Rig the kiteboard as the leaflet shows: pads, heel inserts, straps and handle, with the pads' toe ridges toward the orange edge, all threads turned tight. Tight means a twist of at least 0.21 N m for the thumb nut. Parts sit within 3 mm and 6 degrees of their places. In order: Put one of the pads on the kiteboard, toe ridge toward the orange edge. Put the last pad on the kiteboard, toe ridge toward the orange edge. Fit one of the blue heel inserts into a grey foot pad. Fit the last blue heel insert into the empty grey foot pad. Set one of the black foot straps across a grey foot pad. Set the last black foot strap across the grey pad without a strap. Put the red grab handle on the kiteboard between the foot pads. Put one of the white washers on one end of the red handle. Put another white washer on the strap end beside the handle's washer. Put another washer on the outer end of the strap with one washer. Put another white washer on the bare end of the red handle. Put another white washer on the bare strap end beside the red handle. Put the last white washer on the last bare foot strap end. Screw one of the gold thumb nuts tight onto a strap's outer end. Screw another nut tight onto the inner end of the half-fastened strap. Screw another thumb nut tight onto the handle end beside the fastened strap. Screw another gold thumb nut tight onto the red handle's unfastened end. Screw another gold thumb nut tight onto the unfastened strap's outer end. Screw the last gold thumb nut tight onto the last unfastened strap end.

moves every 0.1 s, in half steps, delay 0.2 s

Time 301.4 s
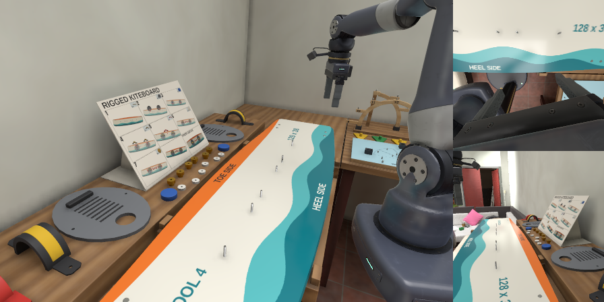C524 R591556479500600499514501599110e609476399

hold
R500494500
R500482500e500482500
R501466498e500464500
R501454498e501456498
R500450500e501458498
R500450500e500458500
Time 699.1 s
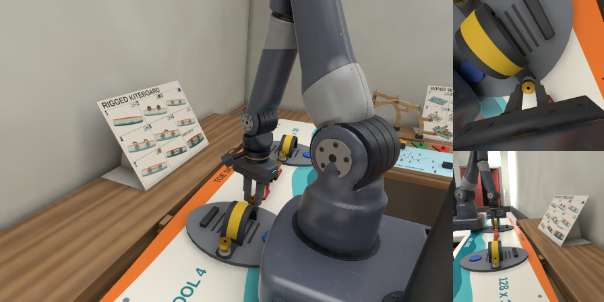C524 R520607404500600500437500577026e528465392

R500500500500618500500
R500500500500616500500
R500500500500616500500
R500500500500616500500
R500500500500618500500
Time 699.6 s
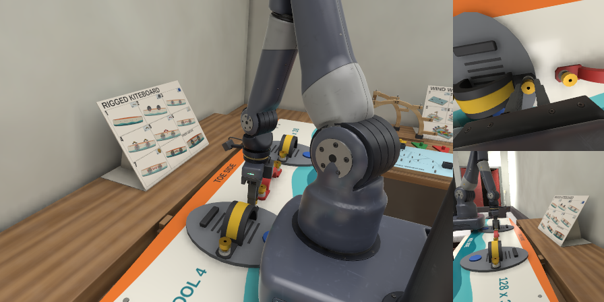C524 R520607404501600499541500591026e528465392

R500500500500616500500
R500500500500616500500
R500500500500620500500
R500500500500618500500
R502500501500618500500
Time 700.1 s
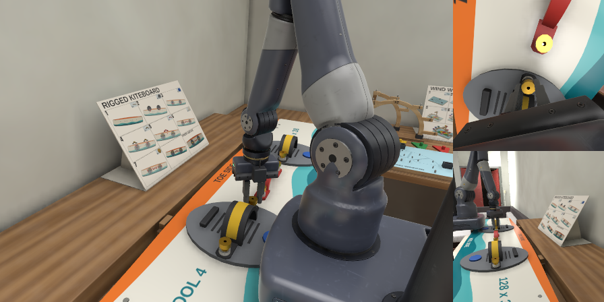C524 R520607404500600499600500505026e528465392

R502500501500616500500
R502500501500618500500
R500500500500620500500
R500500500500618500500
R502500501500616500500
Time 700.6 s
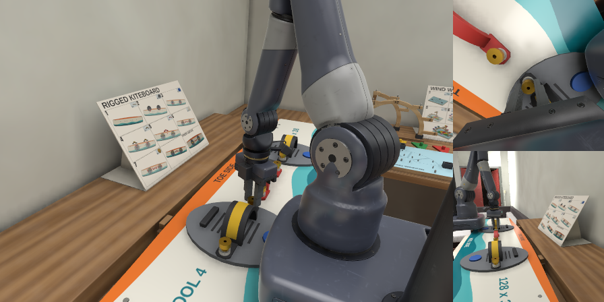C524 R520607404500600499549499413025e528465392

R502500501500618500500
R502500501500604500511
R501500498500522500500
R501500498500434500500
R500500500500394500500
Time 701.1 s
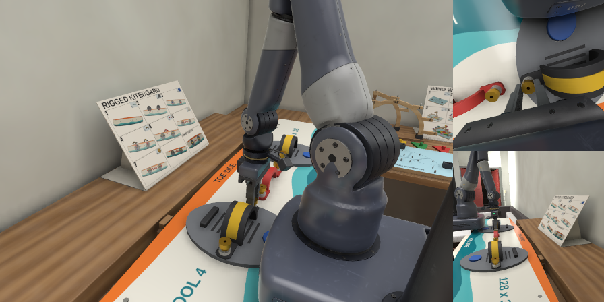C524 R520607404500600500446500416034e528465392

R502500501500388500500
R502500501500384500500
R500500500500384500500
R500498500500388500500
R500498500500386500500
